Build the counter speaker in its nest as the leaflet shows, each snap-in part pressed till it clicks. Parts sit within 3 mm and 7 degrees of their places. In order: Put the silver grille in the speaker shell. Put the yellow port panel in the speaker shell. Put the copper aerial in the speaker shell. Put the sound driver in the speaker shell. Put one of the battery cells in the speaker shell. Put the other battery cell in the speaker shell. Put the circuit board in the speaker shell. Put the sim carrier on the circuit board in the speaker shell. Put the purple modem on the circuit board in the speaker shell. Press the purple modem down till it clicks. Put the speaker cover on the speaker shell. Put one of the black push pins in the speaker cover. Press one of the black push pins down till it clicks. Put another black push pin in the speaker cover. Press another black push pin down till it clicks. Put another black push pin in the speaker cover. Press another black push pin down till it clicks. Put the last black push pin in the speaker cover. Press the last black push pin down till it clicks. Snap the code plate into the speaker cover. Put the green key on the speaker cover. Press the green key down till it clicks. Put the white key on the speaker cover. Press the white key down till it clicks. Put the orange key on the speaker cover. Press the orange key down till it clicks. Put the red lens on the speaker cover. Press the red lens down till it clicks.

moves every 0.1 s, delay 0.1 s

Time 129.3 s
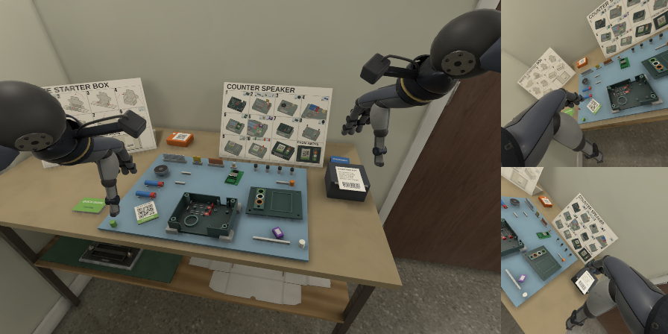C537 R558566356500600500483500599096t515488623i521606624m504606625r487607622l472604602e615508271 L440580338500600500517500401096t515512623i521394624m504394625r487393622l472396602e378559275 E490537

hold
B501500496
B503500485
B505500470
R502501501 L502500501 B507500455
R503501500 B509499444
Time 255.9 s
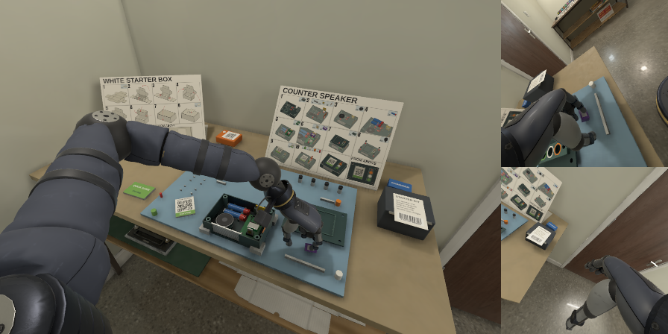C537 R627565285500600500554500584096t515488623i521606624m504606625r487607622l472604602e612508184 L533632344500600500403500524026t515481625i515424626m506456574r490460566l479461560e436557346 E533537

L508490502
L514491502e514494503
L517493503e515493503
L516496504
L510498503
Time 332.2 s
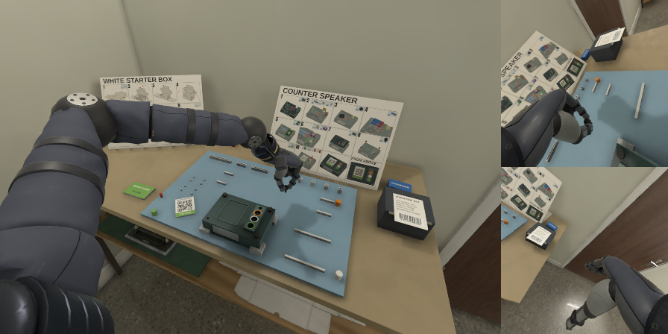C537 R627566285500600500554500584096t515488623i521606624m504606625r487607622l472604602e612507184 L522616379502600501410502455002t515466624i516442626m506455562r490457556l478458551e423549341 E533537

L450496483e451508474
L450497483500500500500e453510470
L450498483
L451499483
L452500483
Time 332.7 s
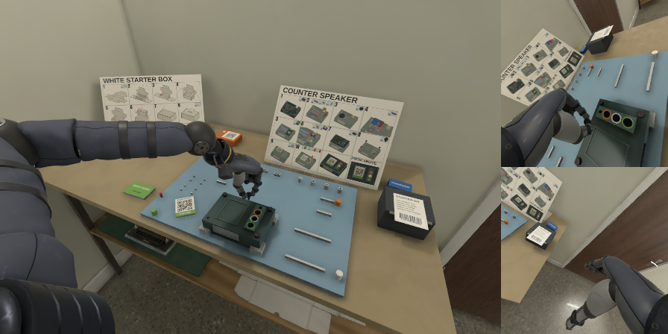C537 R627565285500600500554500584096t515488623i521606624m504606625r487607622l472604602e612507184 L495614369503600501411503455002t515466624i516442626m506455562r490457556l478458551e397556323 E533537

L455501485500501500500
L460503487
L469507490
L478511493
L489512497t502492498i501509497
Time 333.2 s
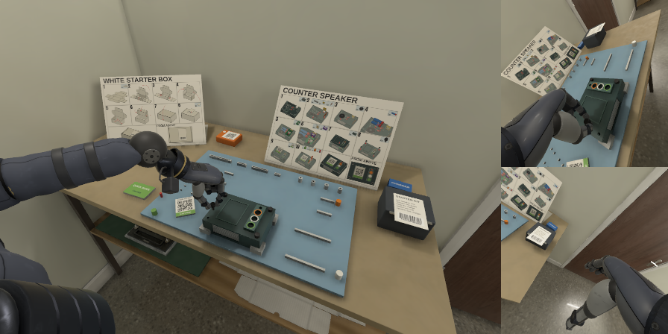C537 R627565285500600500554500584096t515488623i521606624m504606625r487607622l472604602e612507184 L474617361503600502410504456002t515466624i516442626m506455562r490457556l478458551e385565306 E533537

L496512500t502495498i500506498m500500501r500500501
L499508501t502496499i500505499m500501503r500501502l501501502
L500503500t501495499m500501504r500501503
Ll500501502
Li501505498m500500502r500500502l500501502
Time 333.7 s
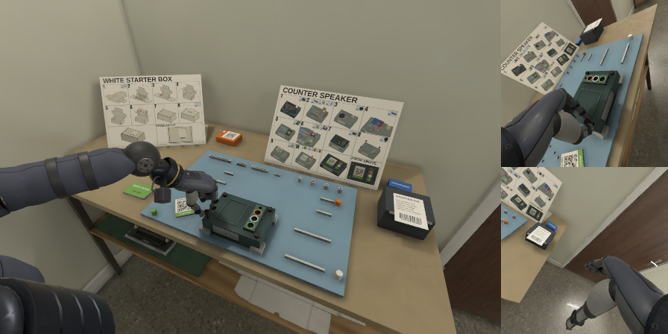C537 R627565285500600500554500584096t515488623i521606624m504606625r487607622l472604602e612507184 L472621361503600501410503456002t516466624i516442626m506456566r490458558l479459553e384565305 E533537

hold
Lt500494498
Li501506498
hold
Lm500500499r500500499l500500499
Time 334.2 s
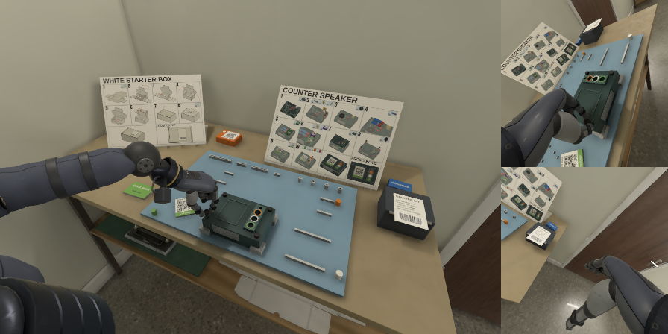C537 R627565285500600500554500584096t515488623i521606624m504606625r487607622l472604602e612507184 L472621361503600501410503456002t516466624i516442626m506456567r490458560l478460554e384565305 E533537

hold
Lt500493498
L501499500i501507498m500500499
L502500501r500499499l501499499
L501502501
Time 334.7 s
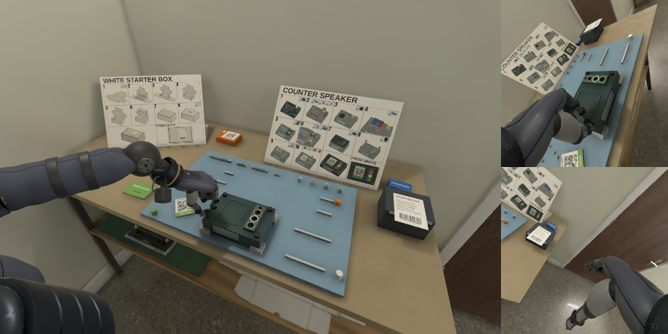C537 R627565285500600500554500584096t515488623i521606624m504606625r487607622l472604602e612507184 L473621361503600501410503456002t515466624i516442626m507456566r490458559l478459553e385565306 E533537

L500504500m500500499
L500504500i501508498r500500499
L500503500t500492498m500500499
L500503500i501508497l500500499
L500503500m500500499
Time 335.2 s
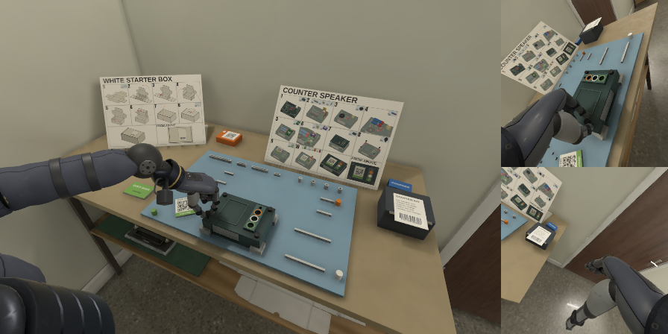C537 R627565285500600500554500584096t515488623i521606624m504606625r487607622l472604602e612507184 L473623361503600501410503456002t515466624i516442626m507456565r490458558l479459552e385565306 E533537

Lr500499499
Lt501491498
Lt501495498i500504499
Lt501496499i500503499m500500501r500501501l500500501
Lm500500502r500501502l500501502
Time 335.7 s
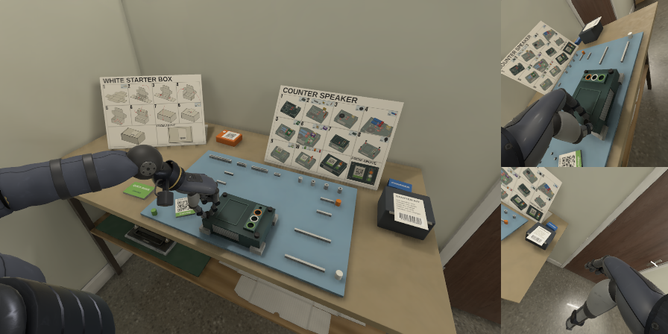C537 R627565285500600500554500584096t515488623i521606624m504606625r487607622l472604602e612507184 L473623361503600501410503456000t515465624i516443625m507456564r490457557l478459552e385565306 E533537

Lm500500503
Lr500501502
hold
Lt500497499i500503499
Lt500499500i500501500r500499499
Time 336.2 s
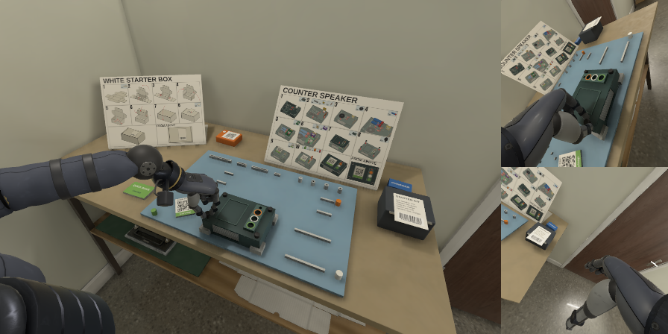C537 R627565285500600500554500584096t515488623i521606624m504606625r487607622l472604602e612507184 L473623361503600501410503456002t515466624i516442625m507456567r490459560l478460554e385565306 E533537

Lt500501500i500499500m500500499
Lt500502500i500498500
Lt500503500i500497500
Lt500504500i499496500
Li499495500m500500502r500500502l500500502
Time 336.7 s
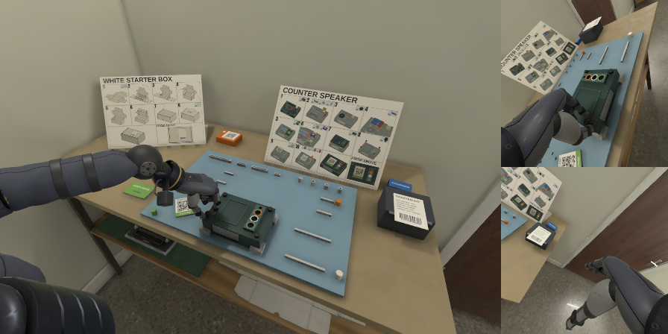C537 R627565285500600500554500584096t515488623i521606624m504606625r487607622l472604602e612507184 L473623361503600501410503456007t515470624i516439626m507456566r490458559l478460554e385565306 E533537

Lm500499503r499500503l501502503
Lm499499504r499499503l501502503
Lm500500502r500500502l501501503
L500499500m500500502r500500502l500500502
L500494500m500500502
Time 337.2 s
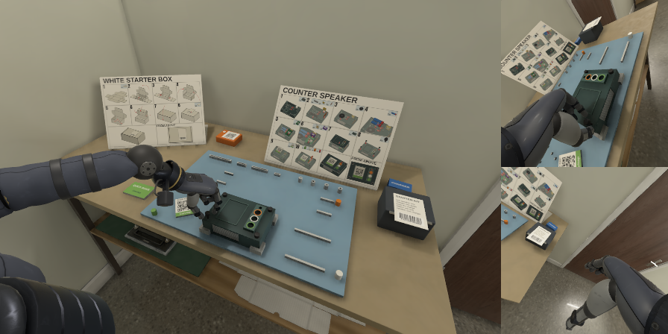C537 R627565285500600500554500584096t515488623i521606624m504606625r487607622l472604602e612507184 L473623361503600501410503456011t515471624i515435626m507455570r490458563l479462558e385565306 E533537

L499489499r500501501l500500501
L496488498499500501500m500500502r500501501
L492490496499500502500l500499501
L491494495499500502500m500501501r500501501
L491499495m500501501
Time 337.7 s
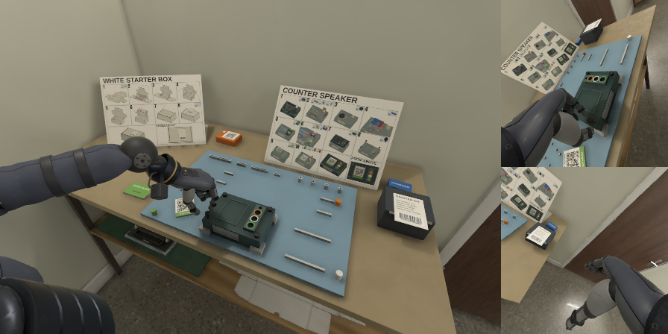C537 R627565285500600500554500584096t515488623i521606624m504606625r487607622l472604602e612507184 L470618360501600500410501456011t515471624i515435626m507455573r490459565l478461559e383566303 E533537

L494503498r500501501
L498506499
L500507500r500500501
L500507500
L499507500
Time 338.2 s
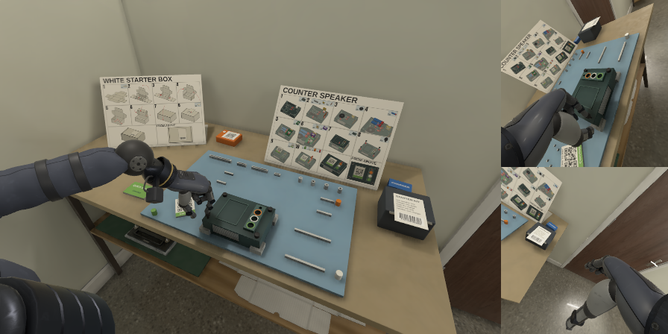C537 R627565285500600500554500584096t515488623i521606624m504606625r487607622l472604602e612507184 L468620359501600500410501456011t515471624i515435625m507456574r490460566l478461560e383566302 E533537

L499508500
L499508501
L498509501
L498510501i499497501
L498512501i499496501
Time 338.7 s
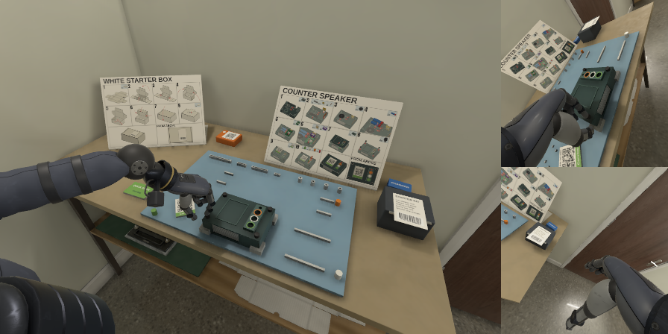C537 R627565285500600500554500584096t515488623i521606624m504606625r487607622l472604602e612507185 L468622360502600501410502456009t515471624i516438625m507456574r490460566l478461560e383566303 E533537

L497513502i499495501
L497512502
Li499494502
Li498493502
Li498492502
Li498491502
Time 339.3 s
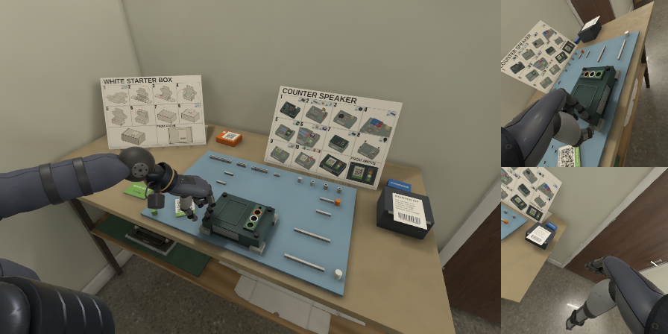C537 R627565285500600500554500584096t515488623i521606624m504606625r487607622l472604602e612508185 L468623360503600501410503456009t515471624i516438624m507456574r490460566l478461560e383566303 E533537

hold
L497507501i498490503
L498502500i498489503
L499496500i498490502
L500490501i498491501e502504501
L501483500i500501499
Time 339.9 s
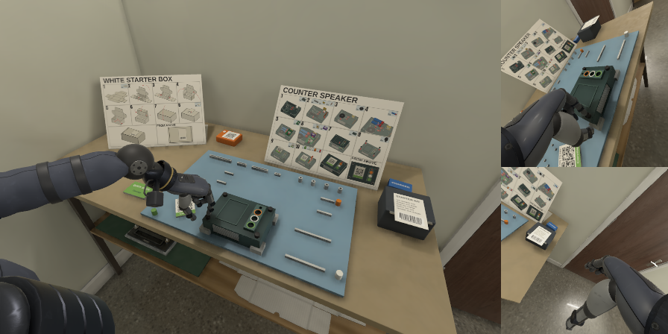C537 R627565285500600500554500584096t515488623i521606624m504606625r487607622l472604602e612507184 L468621359501600500410501456014t515471624i514428627m507456574r490460566l478461560e383567301 E533537

L500479500i501506499
L498480502i501506499
L498483505
L499491504
hold
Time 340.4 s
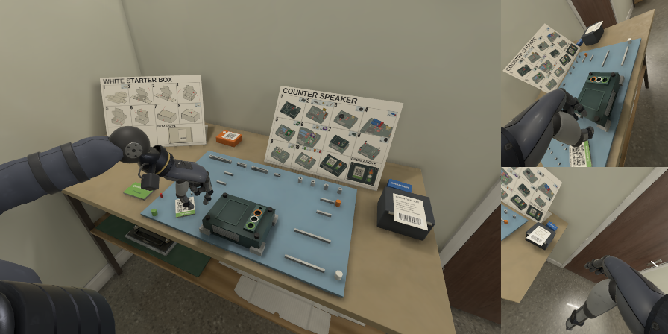C537 R627566285500600500554500584096t515488623i521606624m504606625r487607622l472604602e612507184 L468612360501600500410501456011t515472624i515434626m507456574r490460566l478461560e383567302 E533537

hold
L500500499
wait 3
Lt500504501i499495501
Lt500516502i499482502
Lt500530501i499469500
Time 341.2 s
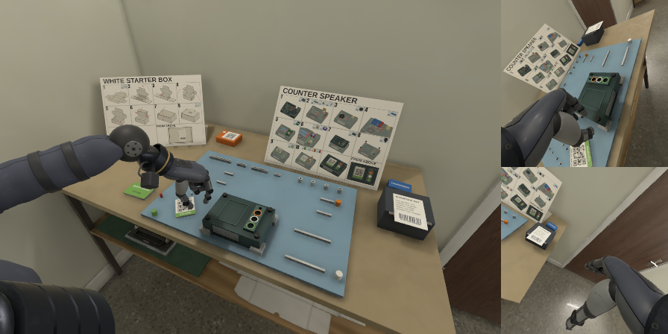C537 R627566285500600500554500584096t515488623i521606624m504606625r487607622l472604602e612507184 L468612360501600500410501456021t515477626i514426627m507456574r490460566l478461560e383567302 E533537

Lt500533498i500470497
Lt500524496i501480496
hold
hold
hold
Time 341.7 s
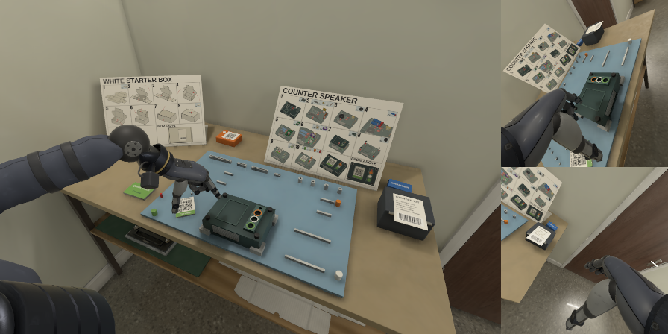C537 R627566285500600500554500584096t515488623i521606624m504606625r487607622l472604602e612507184 L468612360501600500410501456071t515512623i515395624m507456574r490460566l478461560e383567302 E533537

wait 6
L499499501500500501500
L497498504500500502500
L494498506500500502500
L492497509500500503500
L491495511500500504500e501492505
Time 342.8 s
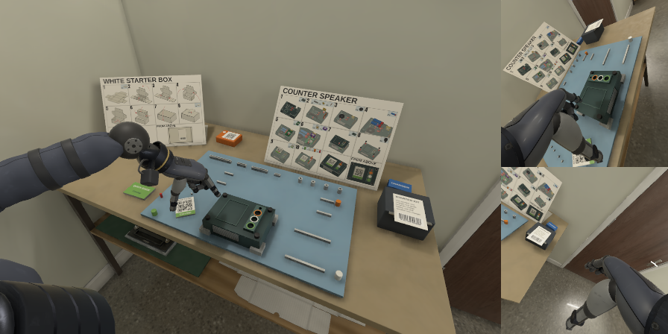C537 R627566285500600500554500584096t515488623i521606624m504606625r487607622l472604602e612507184 L465612362498600500410498456071t515512623i515395624m507456574r490460566l478461560e383567303 E533537

L490493512500500505500e502489507
L489492514500500505500e504491509
L490491516500501505500e504491510
L491490516499501505500e505491511
Re499498500 L492490516498501504500e507492512
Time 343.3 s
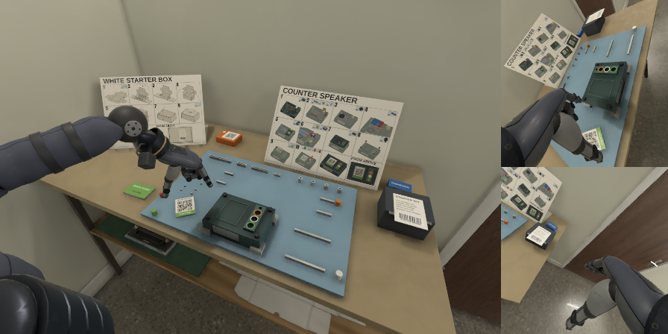C537 R627566285500600500554500584096t515488623i521606624m504606625r487607622l472604602e612507184 L460608370489599500410490457071t515512623i515395624m507456574r490460566l478461560e386562308 E533537

Re500503500 L493489516498502503500e508494512
L495489515498503503500e509497513
L497490514497503502500
L498491514496503500500
L499493512495503499500
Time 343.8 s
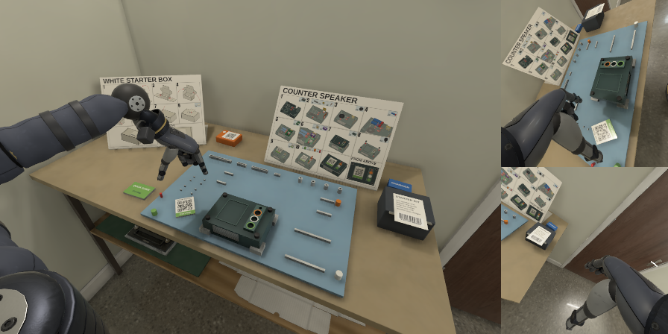C537 R627565285500600500554500584096t515488623i521606624m504606625r487607622l472604602e612508184 L456602378484599495409484461071t515512623i515395624m507456574r490460566l478461560e390560315 E533537

L500495510495503498500e509502512
Re501502500 L500497509495503497500e510511512
L499499507494503496500e510514511
Re501501500 L497502506492503494500e510518510
L495504506491503493500e510520509
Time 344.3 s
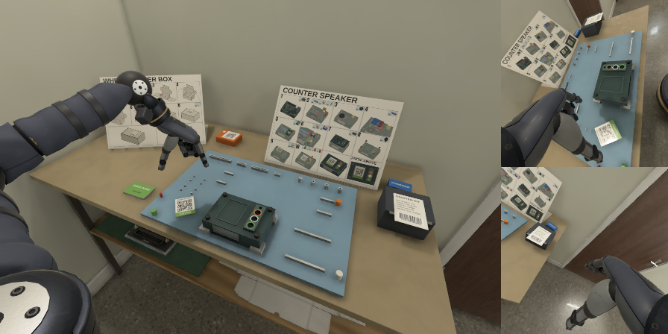C537 R627565285500600500554500584096t515488623i521606624m504606625r487607622l472604602e612508184 L456599383489598486406485468071t515512623i515395624m507456574r490460566l478461560e395563321 E533537

L494505504492502493500e507518505
L494505502494502493500e505513504
L493506500494501494500e503512501
L492506500495500494500e503514501
L492506499495500494500e502512500
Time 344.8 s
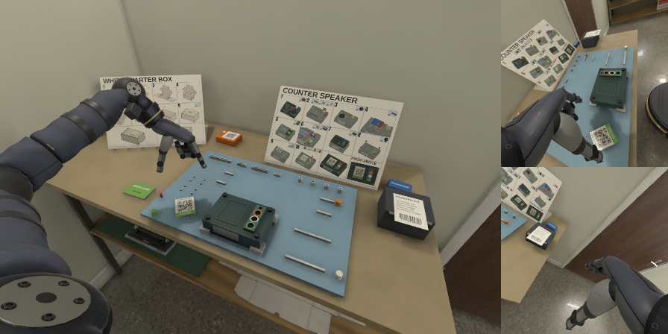C537 R627565285500600500554500584096t515488623i521606624m504606625r487607622l472604602e612508184 L453602384501596473404493473071t515512623i515395624m507456574r490460566l478461560e398572323 E533537

L492506499496501495500e502510500
L493505499497500496500e502509501
L495504499497500497500e501507499
L497502499498500498500e501504500
hold
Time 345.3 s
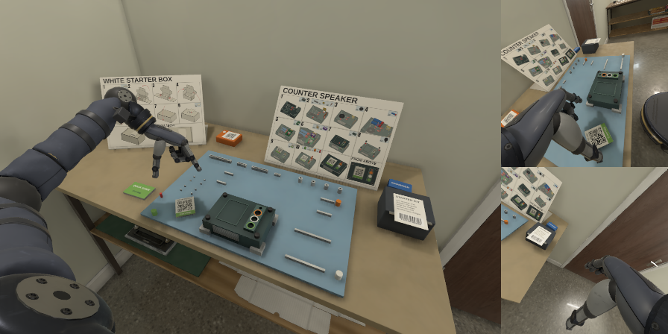C537 R627565285500600500554500584096t515488623i521606624m504606625r487607622l472604602e612508184 L450605383509594467404500473071t515512623i515395624m507456574r490460566l478461560e398576322 E533537

hold
L499500500
hold
hold
hold
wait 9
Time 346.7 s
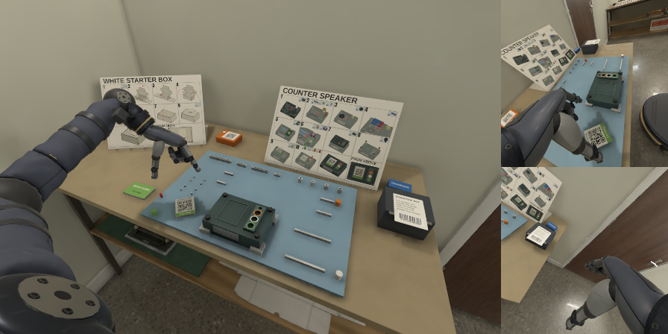C537 R627566285500600500554500584096t515488623i521606624m504606625r487607622l472604602e612508184 L450605383509594467404500473071t515512623i515395624m507456574r490460566l478461560e398576322 E533537

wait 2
L500508500t500486502i500508502
L501518499t500484500i500511502
L501526499t500485496i500512501
L500531500t500491492i500511495
L500532500i500509491
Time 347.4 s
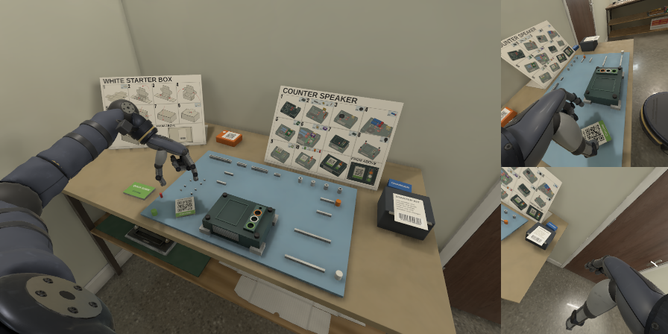C537 R627566285500600500554500584096t515488623i521606624m504606625r487607622l472604602e612508184 L450616383509594467404500473044t515493620i515411625m507456574r490460566l478461560e398579321 E533537

L500530500t500498495
L500526500t500496498i500502501
L500522500t499500500i500500499
L500516500t498500500
L500512500t500501500
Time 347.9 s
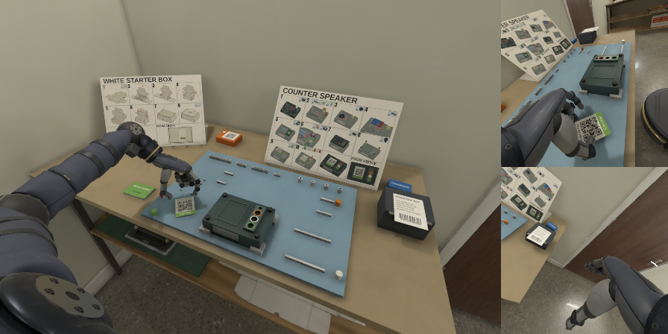C537 R627566285500600500554500584096t515488623i521606624m504606625r487607622l472604602e612508184 L450629383509594467404500473039t514490616i515416618m507456574r490460566l478461560e399584320 E533537

L500506500
hold
Lt501501500
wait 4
L500507498
L501514496
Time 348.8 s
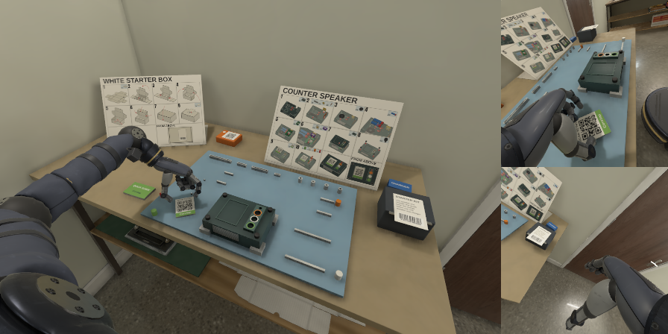C537 R627566285500600500554500584096t515488623i521606624m504606625r487607622l472604602e612508184 L450631383509594467404500473040t515491616i515416617m507456574r490460566l478461560e399585320 E533537

L502516497
L501516499
L500513500
L500509500
L500505500
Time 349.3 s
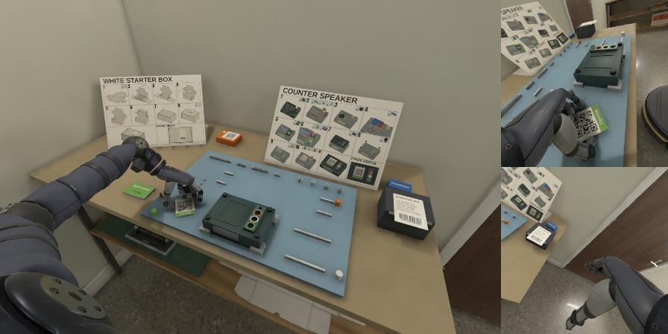C537 R627566285500600500554500584096t515488623i521606624m504606625r487607622l472604602e612508184 L450639382510594467404500473040t516491616i515416617m507456574r490460566l478461560e400588319 E533537

Lt499500500
hold
hold
L500506499t500495493i501505493
L500507499
L501507500t500495494i501504493
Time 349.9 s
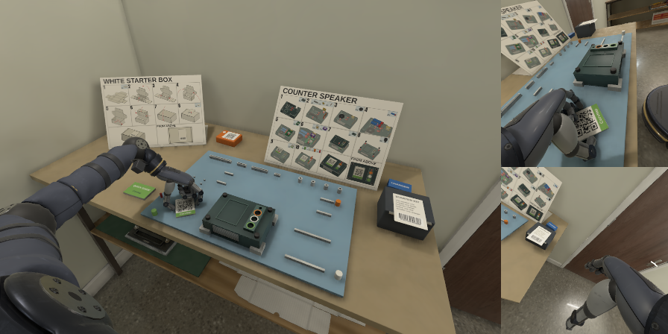C537 R627566285500600500554500584096t515488623i521606624m504606625r487607622l472604602e612508184 L450640382509594467404500473035t516488611i516419612m507456574r490460566l478461560e400589320 E533537

L500504500t499499502i500502502
L500503499t499497503i500505503m500500498r500500498l501500498
L500504499m500500497r500500497
Lt499495498i500506497m500500497r500500497l500500497
Lm500500498r500500497
